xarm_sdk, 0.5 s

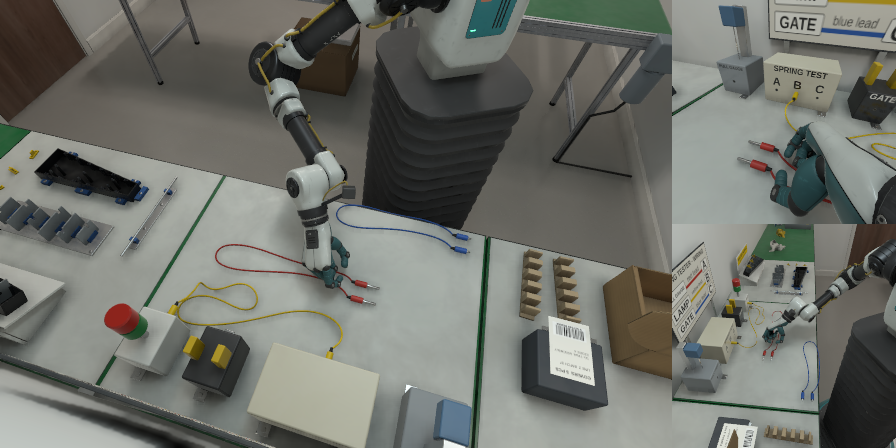R 372 -365 839, 26 47 -85, 87 -49 0, 10, tips 18 30 106, 18 65 107, 6 44 74, -10 40 66, -22 39 59. Base. Camera 723 -461 1587, -54 12 -83, 22 98 0
arm.set_servo_cartesian([372.2, -365.5, 838.8, -179.8, -32.2, 60.4])
arm.set_gripper_position(87)
arm.move_thumb(17.8, 29.6, 106.4)
arm.move_index(17.6, 65.1, 107.4)
arm.move_middle(6.5, 43.6, 73.7)
arm.move_ring(-9.6, 40.2, 66.1)
arm.move_little(-21.5, 38.7, 59.4)
base.move(0.0, 0.0, 0.0)

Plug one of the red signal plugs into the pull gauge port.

arm.set_servo_cartesian([384.4, -342.3, 826.4, -180.1, -28.7, 60.8])
arm.move_thumb(17.8, 29.8, 106.1)
arm.move_index(17.2, 65.2, 107.3)
arm.move_middle(6.5, 43.9, 73.6)
arm.move_ring(-9.6, 40.1, 65.7)
arm.move_little(-21.3, 38.7, 59.4)
base.move(0.1, 0.0, 0.0)
